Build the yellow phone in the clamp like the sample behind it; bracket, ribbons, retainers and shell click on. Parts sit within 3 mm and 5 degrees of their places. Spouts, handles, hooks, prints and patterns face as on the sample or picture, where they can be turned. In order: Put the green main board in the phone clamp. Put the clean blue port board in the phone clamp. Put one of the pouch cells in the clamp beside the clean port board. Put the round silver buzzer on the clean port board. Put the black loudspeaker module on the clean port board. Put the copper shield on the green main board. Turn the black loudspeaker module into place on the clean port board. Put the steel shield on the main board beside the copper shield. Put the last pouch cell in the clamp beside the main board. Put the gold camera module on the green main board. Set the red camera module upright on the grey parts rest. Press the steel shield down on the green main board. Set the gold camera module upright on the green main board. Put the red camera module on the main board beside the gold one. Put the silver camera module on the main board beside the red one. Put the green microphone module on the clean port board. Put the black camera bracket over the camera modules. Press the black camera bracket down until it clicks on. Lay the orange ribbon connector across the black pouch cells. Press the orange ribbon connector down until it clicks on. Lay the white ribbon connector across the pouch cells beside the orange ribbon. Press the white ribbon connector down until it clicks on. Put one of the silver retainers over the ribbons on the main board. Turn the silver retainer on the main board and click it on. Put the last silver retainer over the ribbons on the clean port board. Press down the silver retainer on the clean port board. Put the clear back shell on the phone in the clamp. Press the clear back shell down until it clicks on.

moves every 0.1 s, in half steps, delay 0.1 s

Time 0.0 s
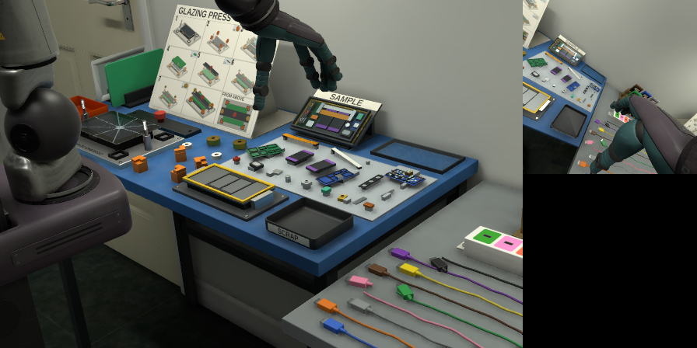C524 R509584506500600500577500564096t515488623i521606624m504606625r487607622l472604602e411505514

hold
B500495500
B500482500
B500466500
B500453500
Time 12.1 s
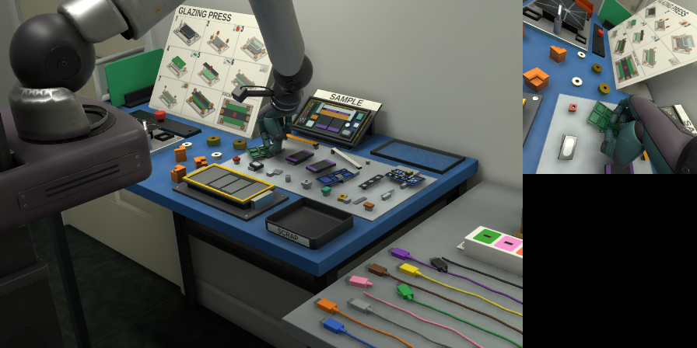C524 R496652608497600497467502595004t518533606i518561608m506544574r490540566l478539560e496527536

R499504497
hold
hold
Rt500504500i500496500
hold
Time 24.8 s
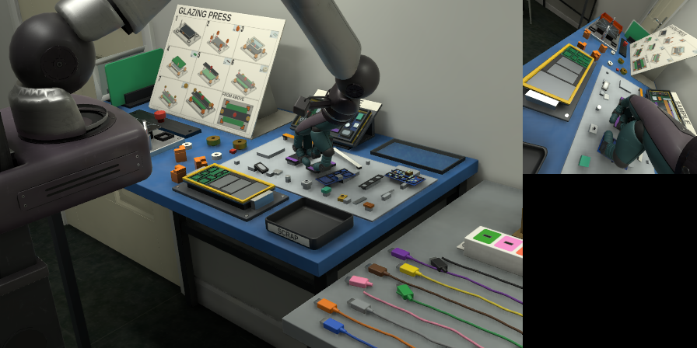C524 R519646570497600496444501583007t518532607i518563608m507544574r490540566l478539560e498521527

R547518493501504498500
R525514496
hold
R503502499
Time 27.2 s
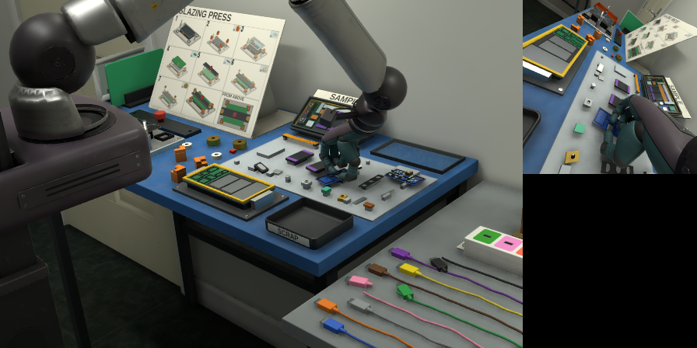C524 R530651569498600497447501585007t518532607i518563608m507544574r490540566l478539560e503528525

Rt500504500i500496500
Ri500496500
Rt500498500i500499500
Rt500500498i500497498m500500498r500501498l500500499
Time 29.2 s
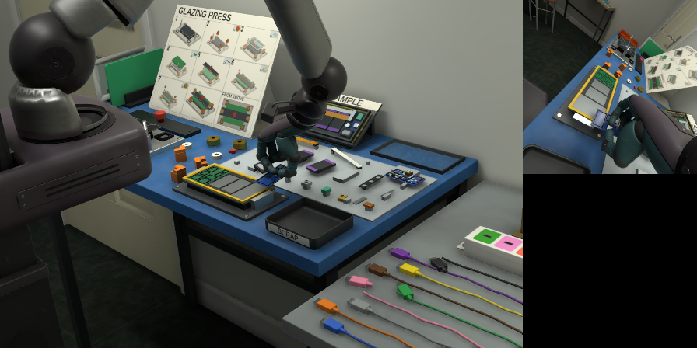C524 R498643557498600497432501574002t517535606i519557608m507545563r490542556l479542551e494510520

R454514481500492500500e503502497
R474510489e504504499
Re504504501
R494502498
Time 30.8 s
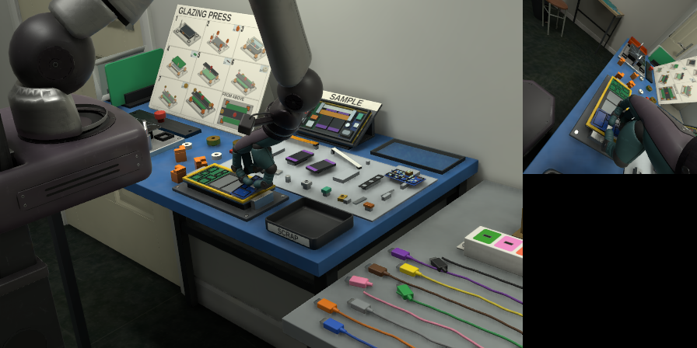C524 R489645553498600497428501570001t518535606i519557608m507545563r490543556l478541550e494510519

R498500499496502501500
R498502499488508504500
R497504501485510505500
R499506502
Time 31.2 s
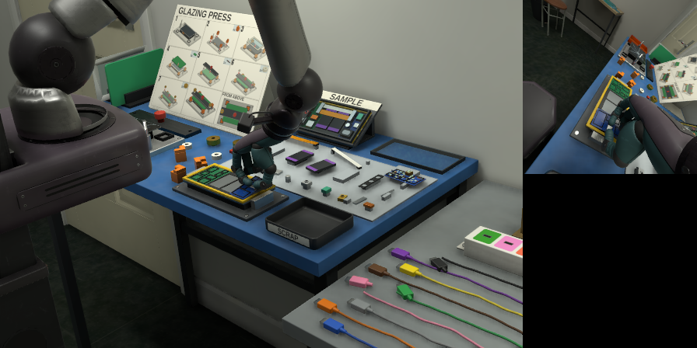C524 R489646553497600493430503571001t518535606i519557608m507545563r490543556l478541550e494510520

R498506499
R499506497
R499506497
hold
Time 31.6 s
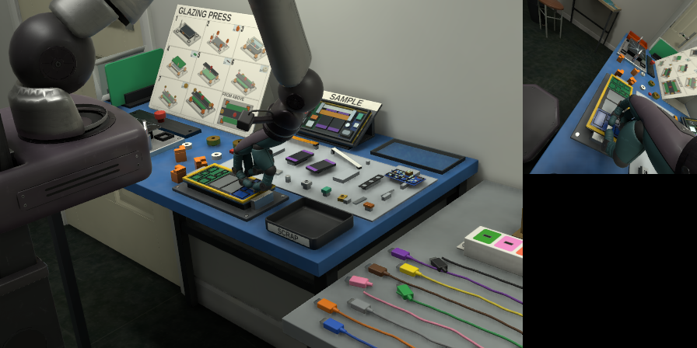C524 R488647553495599490432504573001t518535606i519557608m507545563r490543556l478541550e493511523

R500506500
R498506499
hold
R499498497
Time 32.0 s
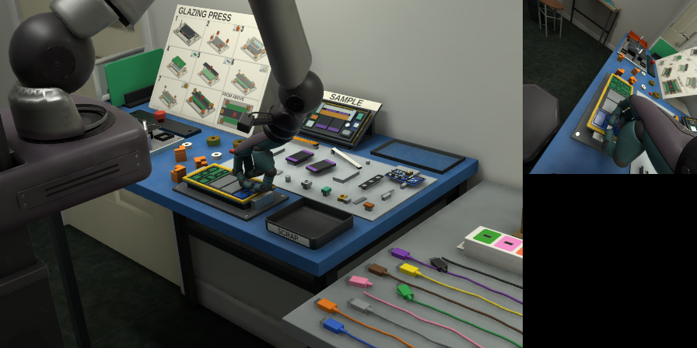C524 R489648553495599490432504573001t518535606i519557608m507545563r490543556l478541550e494511523

hold
hold
hold
hold
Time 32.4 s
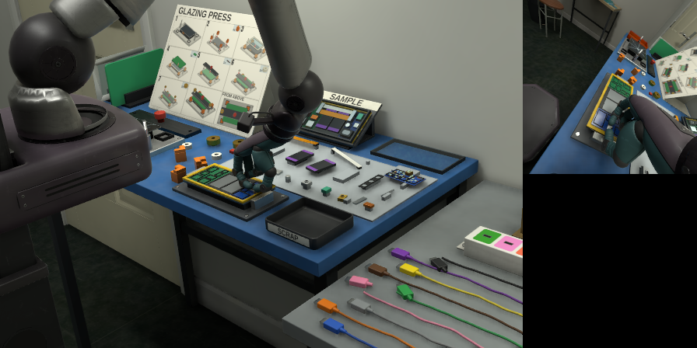C524 R489647553496599490432504573001t518535606i519557608m507545563r490543556l478541550e494511523

hold
Rt501505498i501495498
Rt500501499i500499499
Rt500499500i500501500
Rt500496500i500504500
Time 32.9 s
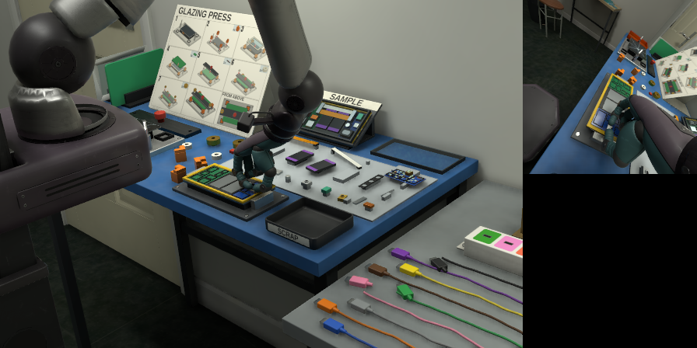C524 R489647553496599490432504573001t518535606i519558608m507545563r490543556l478541550e494511523

Rt500494500i499507500m500500501
Rt499490500i498513500m500499505r500499502l500499503
Rt499490500m500498507r500498506l501497504
Rm500498508r500498505l501498506
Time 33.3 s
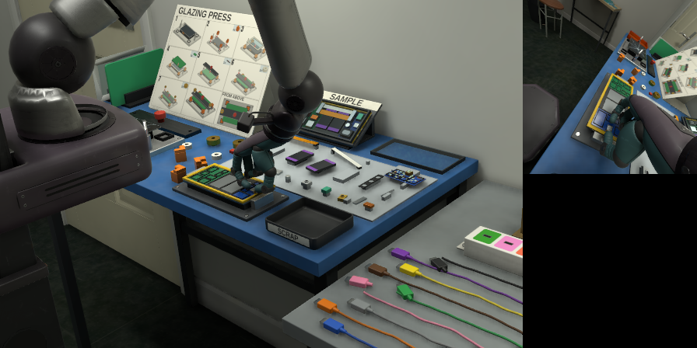C524 R489647553496599490432504573011t518529606i518565608m507545564r490543556l478541551e494511523

Rm499500506r500497504l500499503
Rm499501504r500498503l500500502
R500498500m500501503r500499503l500500502
R505494504
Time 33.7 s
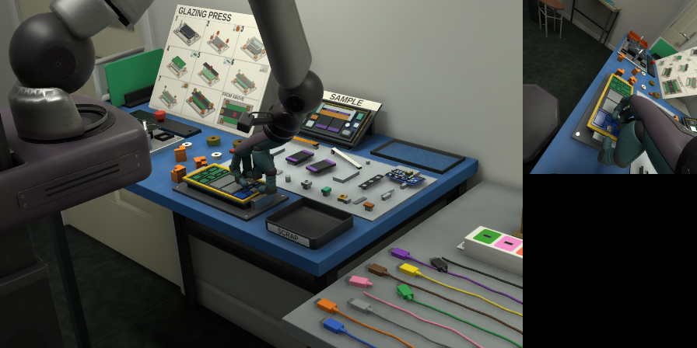C524 R489647553496599490432504573021t517522606i517572608m506543572r490539562l478539556e494511523

R512488513r500500502
R527484526503502499500r500500502l501500502
R541484540503506499500r500501501
R559488555503508497500r500501501
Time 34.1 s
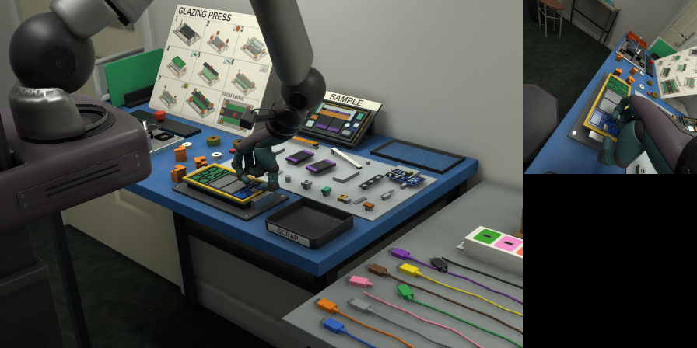C524 R490646555496599490432504573021t517522606i517572608m507544574r490539565l479539558e493511524

R573490568505510498500l500500501e505522523
R583494578505510498500e510532525
R587498584505510498500e514540526
R587504584505510498500
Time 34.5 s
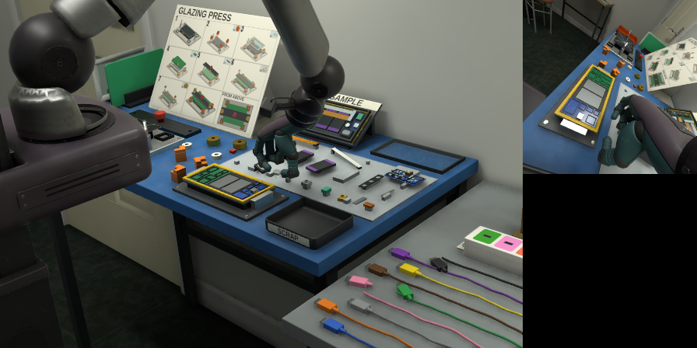C524 R501644565496600493436503576021t517522606i517572608m507544574r490540566l479539560e493513527

R586510581506510496500
R576516574506510496500
R563520561505508498500
R545522541503506497500
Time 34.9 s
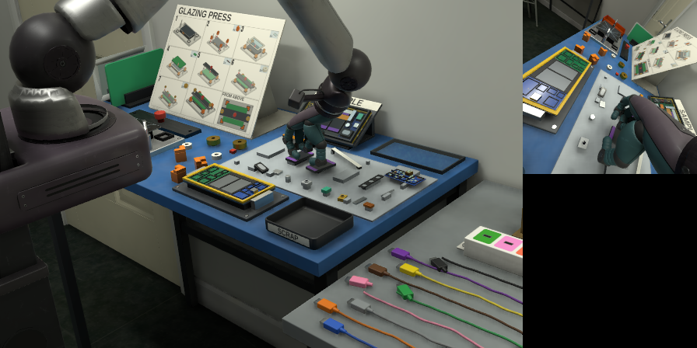C524 R515646579497600495440502580021t517522606i517572608m507544574r490540566l479539560e496521533

R527522526
R513516511
R505508504
hold
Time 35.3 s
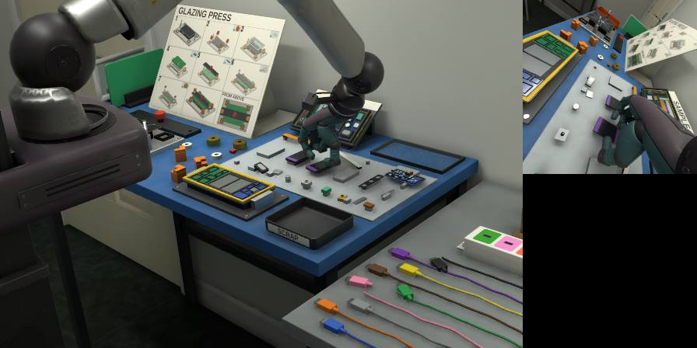C524 R521650585498600496442502581021t517522606i517572608m507544574r490540566l479539560e497528536

hold
R498500499
R498506499
R499512497502502501500
hold
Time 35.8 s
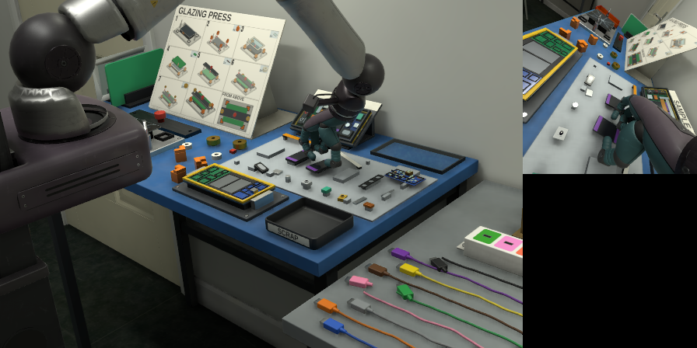C524 R521650585498600496442502581021t517522606i517572608m507544574r490540566l479539560e497528536

R501506498
R501502498500500500500
hold
hold
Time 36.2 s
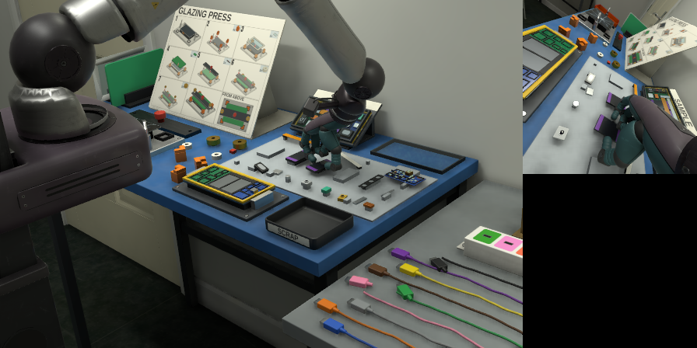C524 R522652585498600497443501582021t517522606i517572608m507544574r490540566l479539560e498529536

R498498499
hold
hold
R498496499
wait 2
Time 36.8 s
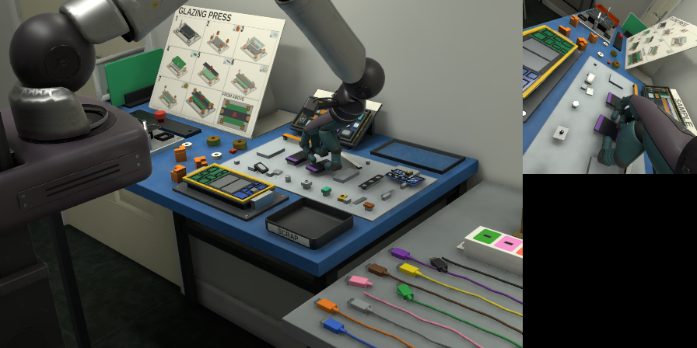C524 R522652585498600497442501582021t517522606i517572608m507544574r490540566l479539560e498529536

hold
Rt501504501i501495500
hold
Rt500504500i500495500
Rt500503500i500495500
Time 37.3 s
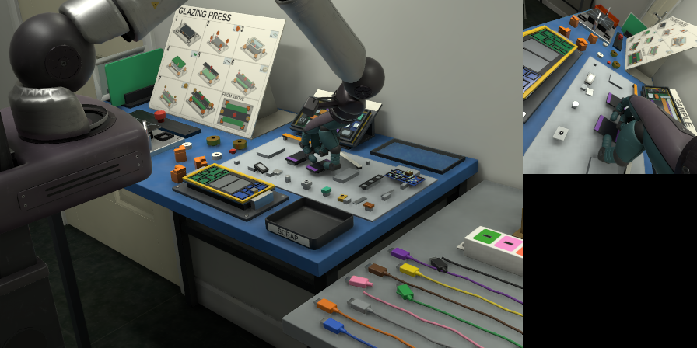C524 R521651585498600497442501582016t517525607i518567608m507544574r490540566l479539560e498529536

Rt499498499i500499499
Rt500501498i501497498m500500499r500500499l500500499
Rt500504498i501495497m500500497r500500497l501500497
hold
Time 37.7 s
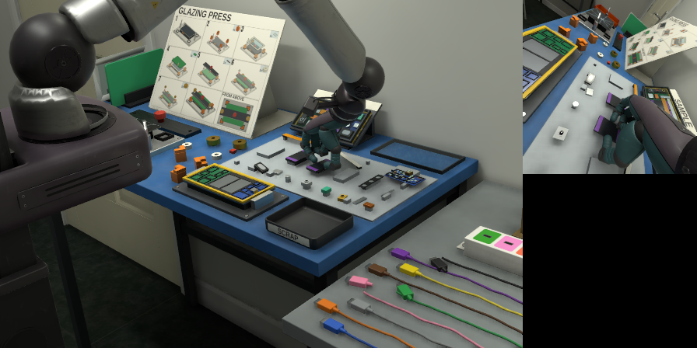C524 R521652585498600497442501582016t517524606i518566607m507544574r490540566l479539559e498529536

Rt501505498i501494498m500500497r500500497
Rt500505498m500500497r500500497l501500497
R499498497m500500497
R497492497m500500497r500500497e502496494
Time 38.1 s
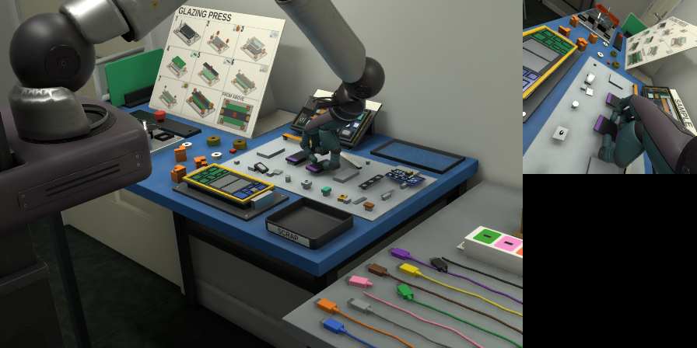C524 R521651585498600497443501582015t518525607i518566608m507544570r490540562l480539556e498529536

R491484495m500500497r500500497l500500498e499486491
R477472488500498500500
R459466477500494500500m500500497r500501497l500501498
R435464462500492500500
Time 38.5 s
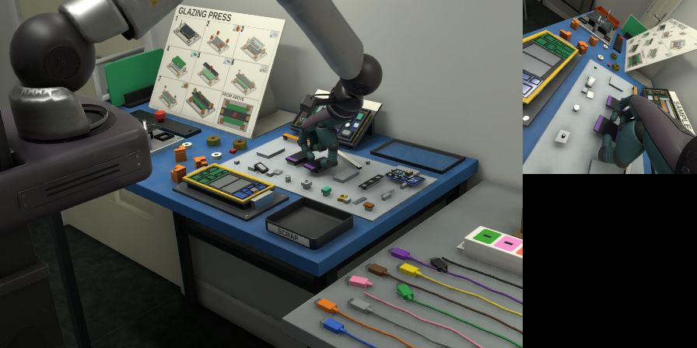C524 R520649584498600497442501582015t517525607i518566608m507544566r491540559l479539553e498527535

R414468450500488500500
R395476442500486500500m500501498r499501499l500501499e478438471
R385482436500486500500e480444467
R379490434500484500500e484452467
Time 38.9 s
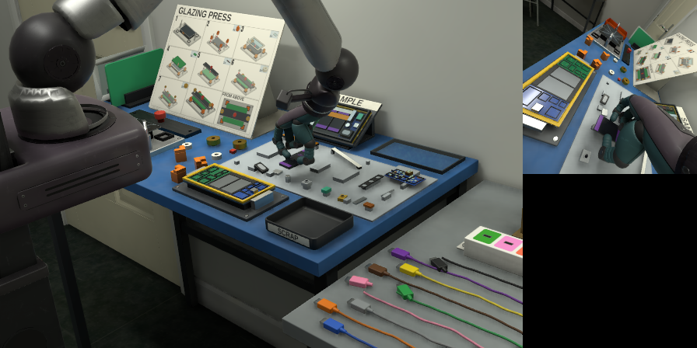C524 R506644577499600497437502578015t517525607i518566608m507544564r490541557l479540552e494517531

R380496432499484502500r500502499l500501499e485460469
R392502438499486502500e492474476
R408508448499488502500e498484480
R431512461500492500500
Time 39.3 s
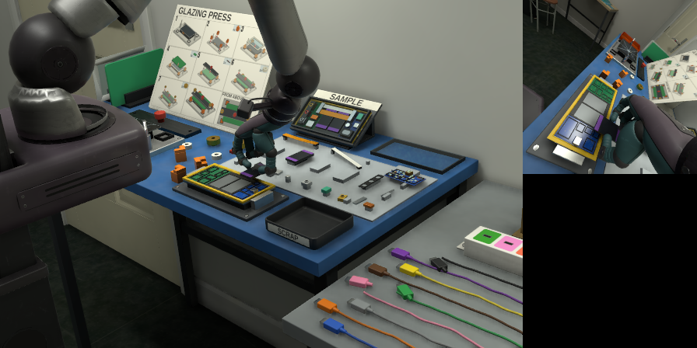C524 R488644566499600497431501572015t517525607i518566608m507545563r490543556l478541551e491510526

R450514474500494500500
R472512484
hold
hold
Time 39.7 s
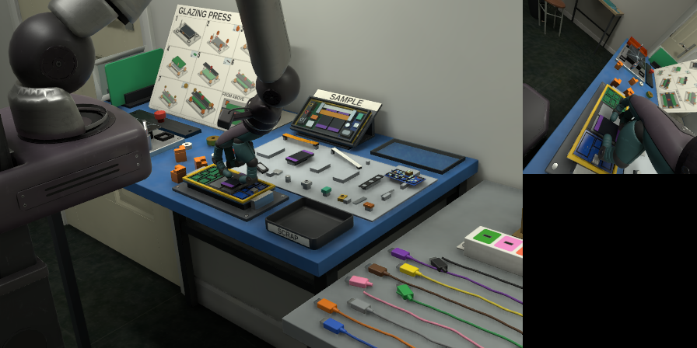C524 R480646562499600497429502570015t517525607i518566608m507545563r490543556l478542551e492510524

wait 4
R501500498
hold
hold
R501500498499500502500
R501500498499500504500
R501502498
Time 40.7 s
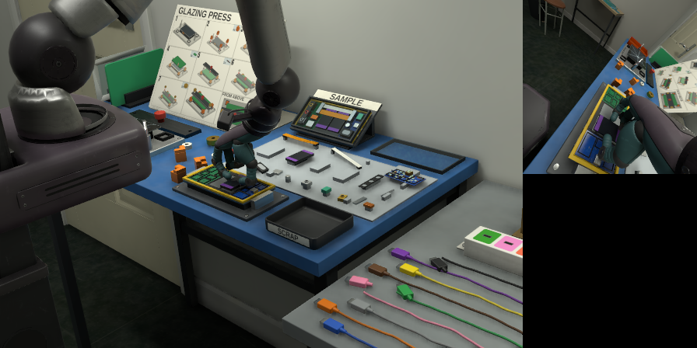C524 R480646562498600496429501570015t517525607i518566608m507545563r490543556l478542551e493510524

R501504498
R501506498
R501506498
R500506500
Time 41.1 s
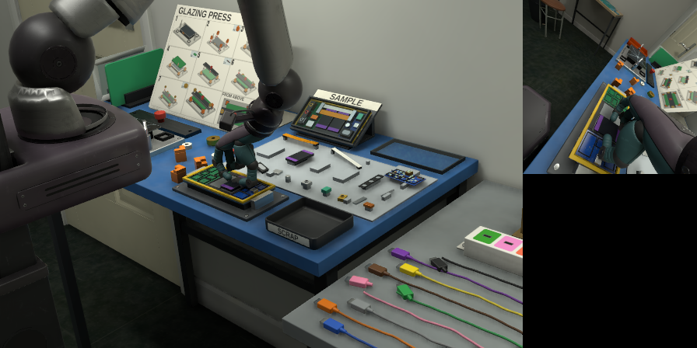C524 R480647562497600496429501570015t517525607i518566608m507545563r490543556l478542551e493511525

R500506500
hold
R499498497
hold
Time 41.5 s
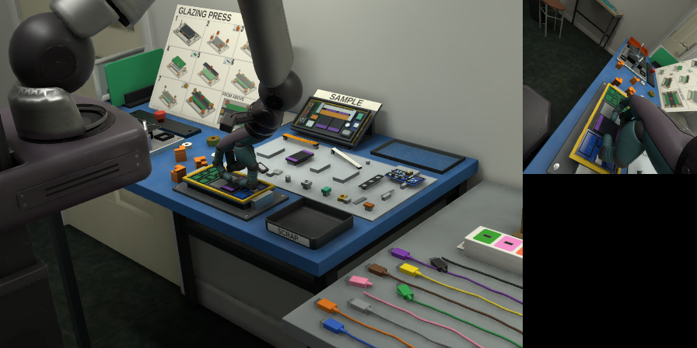C524 R480648562497600496429501570015t518526607i518567608m507545563r490543556l478542551e493512525

hold
hold
hold
hold
Rt500503499i500496499
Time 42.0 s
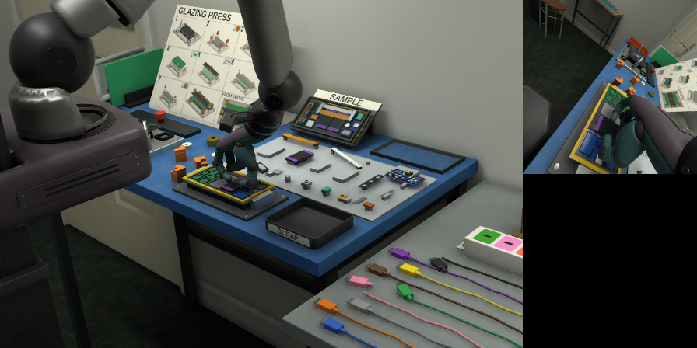C524 R480648562497600496429501570015t518526607i518567608m507545563r490543556l478542551e493512525

Rt500501500i500499500
Rt500498500i500502500
Rt500497500i500503500
hold
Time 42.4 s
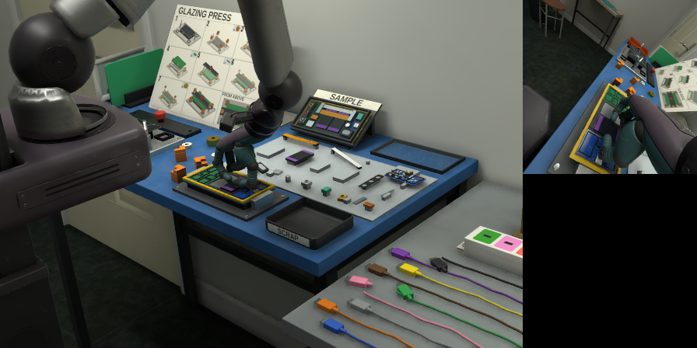C524 R480648562497600496429501570016t517525607i518567608m507545563r490543556l478542551e493512525

hold
R500498500500502500500
R502496501500504500500
R504492501500510500500
R508488503502516501500t500501500m500499503r500499502l500499501
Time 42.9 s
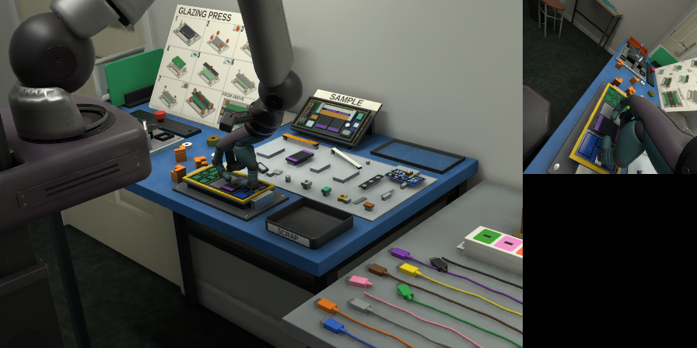C524 R480648562497600496429501571020t517523607i517569608m507545563r490543556l478542551e493512525

R513488505502524501500m500499506r500497503l500498505
R519488507500532500500r500498506l500499504
R523490508500540500500t499501499m500500506r500499504l500499503
R525492509500544500500m500500505l501499504
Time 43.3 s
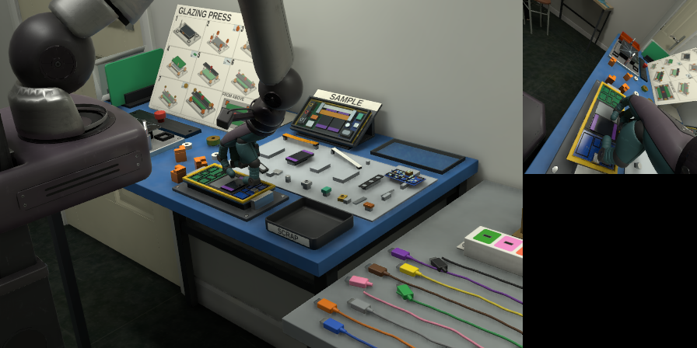C524 R482646563496600496438500578018t518523607i517569608m507544568r490540559l478540554e493510522

R525494509500548500500m500500505r500500502l501499504
R526496511500548500500r500500502l501500504e516502455
R526496511500548500500r500500502l500500502e519506452
R526496511500548500500r500500502e522510444
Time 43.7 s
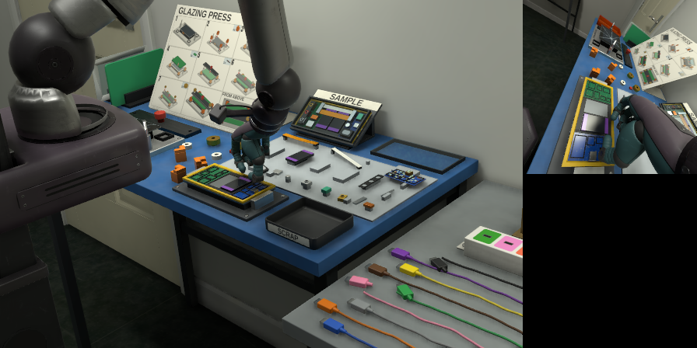C524 R486645565495600497460501591018t517524606i517569608m507544574r490540563l479539559e495510517

R526498511501548498500r500500502
R524498511501548498500r500500502e527520435
R523498508498546499500e517514457
R523498508497546501500e499498502
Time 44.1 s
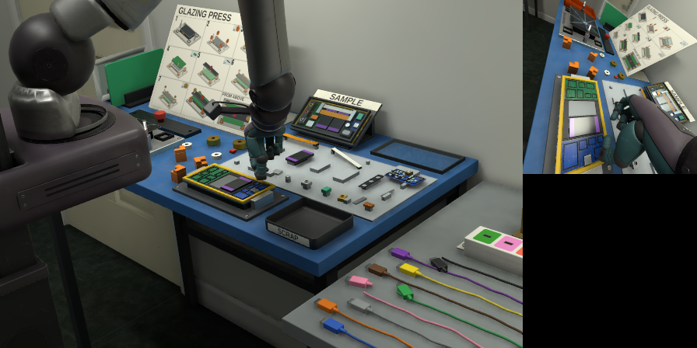C524 R490645567495600499486501599018t517524606i517570608m507544574r490540565l478539559e499512507

R522500510497546501500e479482548
R524502511500548500500e466476577
R525502513501548498500e460478588
R528502512501550498500
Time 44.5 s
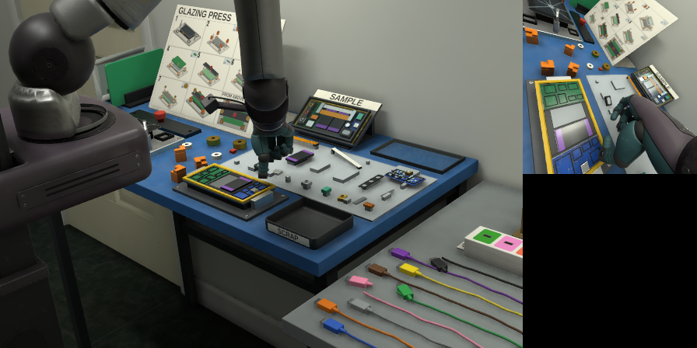C524 R494645569494600499511502599018t517524606i517570608m507544574r490540566l479539559e497511511

R528502510499548497500
R528504510499548497500
R528506510499548497500
R526508511501548498500
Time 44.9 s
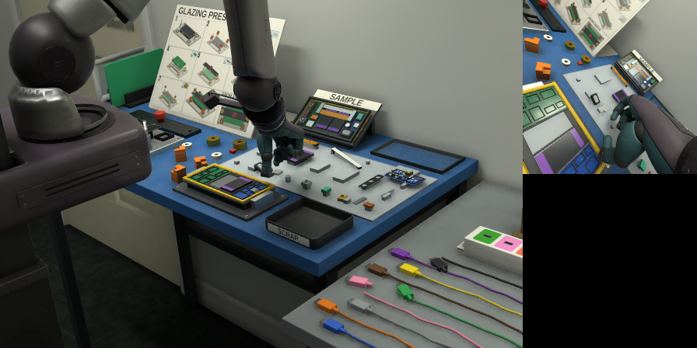C524 R499646571494600500537502593018t517524606i517570608m507544574r490540566l479539559e491508523

R524510511501546498500
R520512509500542500500
R518512509498534499500
R513514505498526499500
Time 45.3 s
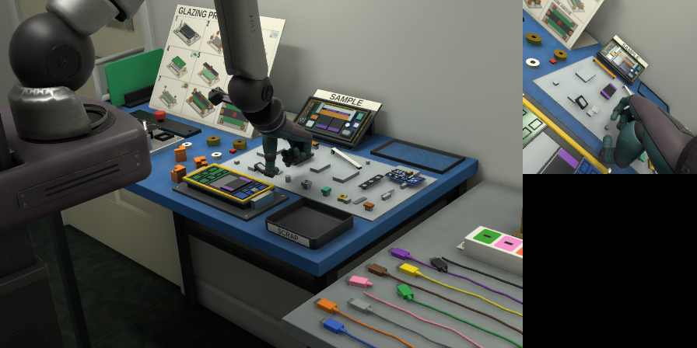C524 R503647573495600502560502580018t517524606i517570608m507544574r490540566l479539559e486509534

R509514503499518497500
R504512499
hold
R501500498500502500500
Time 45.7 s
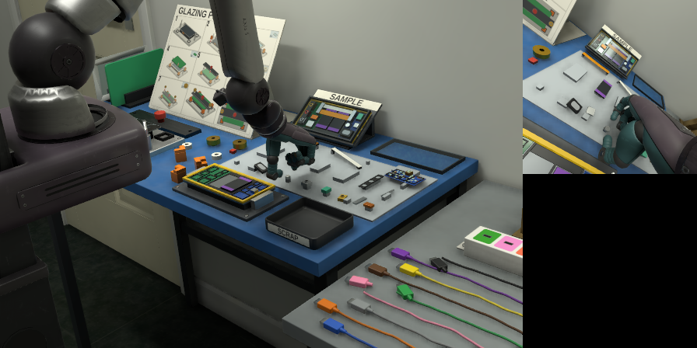C524 R505650574496600501569502572018t517524606i517570608m507544574r490540566l479539559e483511540

hold
hold
R498500499t501502500i500497499
Rt501505500i500494499
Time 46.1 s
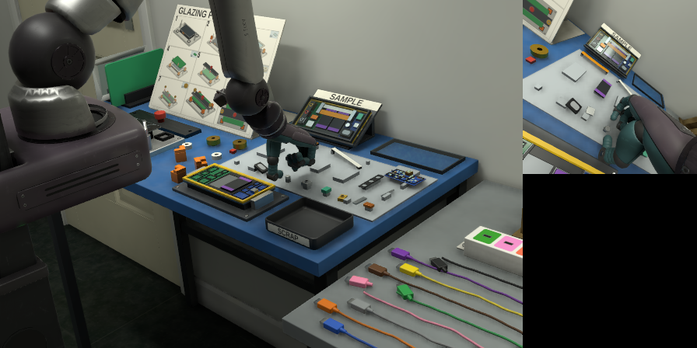C524 R505650574496600501570502572018t517524606i517569608m507544574r490540566l479539559e483511540

Ri500495500
Ri500495500
Rt500502500i500497500
R501500498
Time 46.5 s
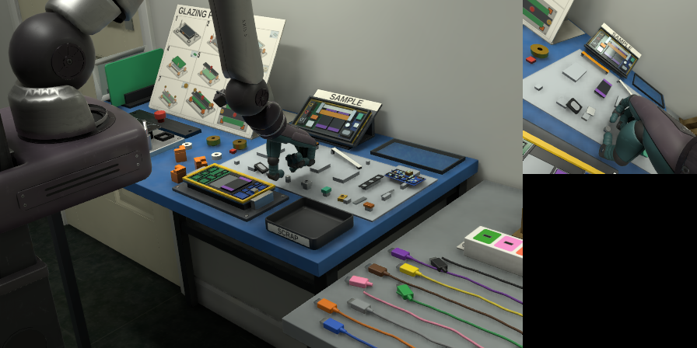C524 R505650574496600501570502572010t518529606i518563608m507544574r490540566l479539559e483511540

Rt500502500
Rt500499500i500499500
R499500497t500502499i501496499m500500499r500500499l500500499
R499502497t500500499i500499500m499500500r499500500l501500500
R499504497t500504499i500497499m500500499r500500499l500500499
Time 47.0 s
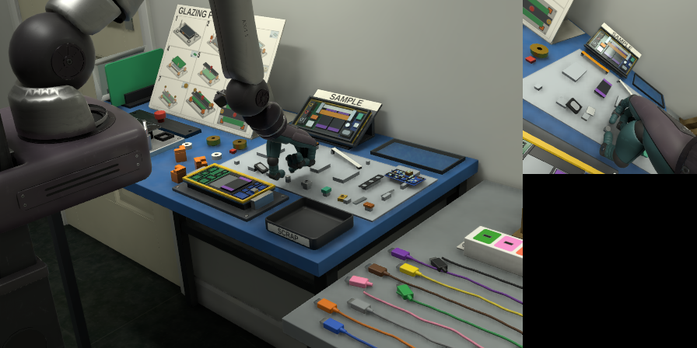C524 R505650574496600501570502572006t518531606i518560607m507544574r490540565l478539559e483511540

R499508497t500501501i500502501m500500501r500500501l500500501
hold
hold
hold
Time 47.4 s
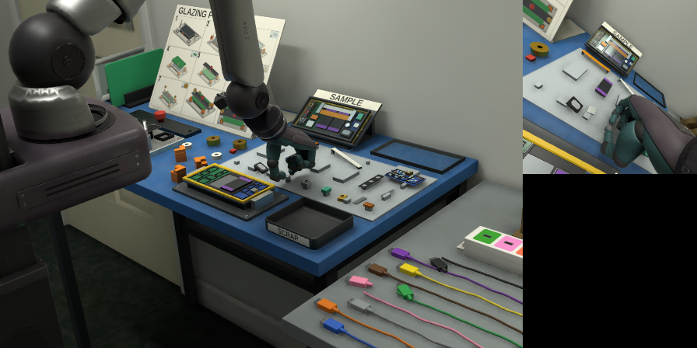C524 R505651574496600501570502572005t518532606i518561608m506544574r490540566l478539560e484512541

R500500500
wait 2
Rt500505500i500495500
hold
Ri500495500
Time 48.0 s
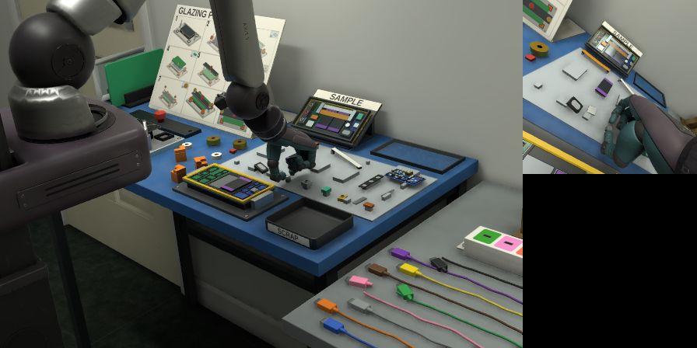C524 R505652574496600501570502572005t518533607i518561608m506544575r490540566l478539560e484513541

Ri501494500
Rt500497499i500498499
Rt501500498i501497497m500500498r500500498l501500498
R499500497t501502497m500500497r500500497
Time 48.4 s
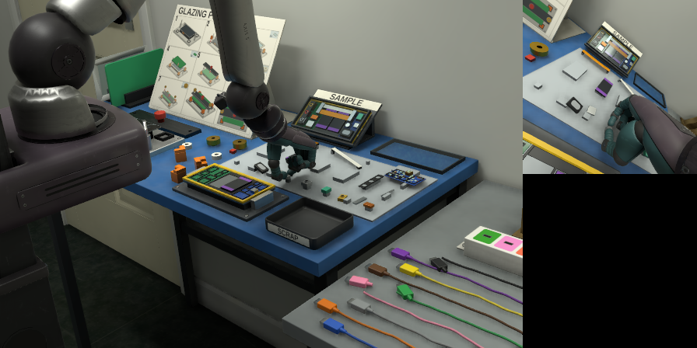C524 R505652574496600501570502572000t517535607i519556609m506544575r490540566l478539560e484512541

Rt500505498i500497499m500500497l501500497
Rt500503499i500498500m500500497r500500497l501500497
Rt500502500i500498500m500500497r500500497
R499496497m500500497l500501498
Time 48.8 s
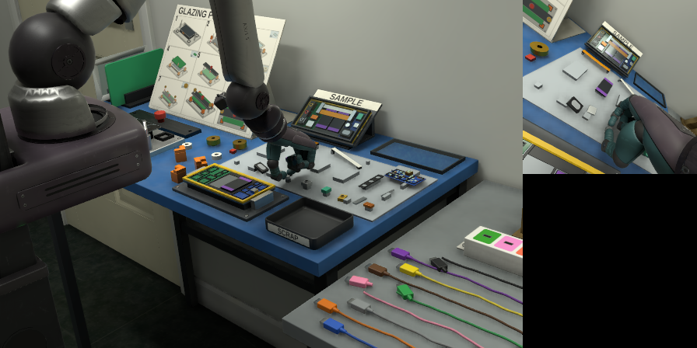C524 R505652574496600501570502572000t518535606i519556608m507544571r490540563l479539557e484512541

R499490497t500502499r500501498
R493480491t500503499
R484468484
R470462470
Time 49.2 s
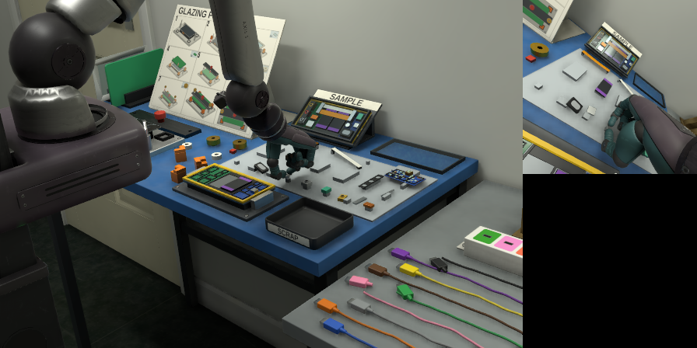C524 R505651574496600501570502572000t518535606i519556608m507544568r490541560l479540555e483511541

R454462456
R440470443
R428480434
R426490433
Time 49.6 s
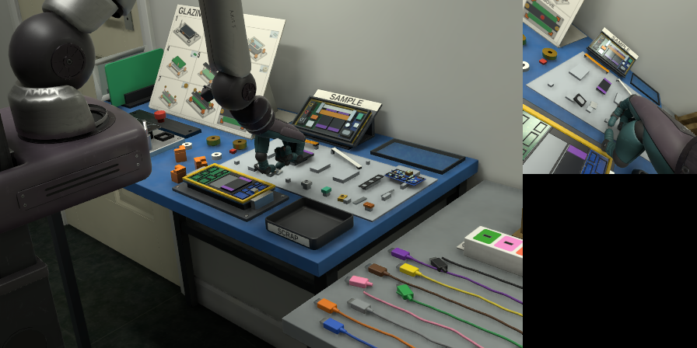C524 R498645568496600501570502572000t518535606i519556608m507544568r490541560l479540555e480505538

R433500438
R447508452
R462516463
R476516477
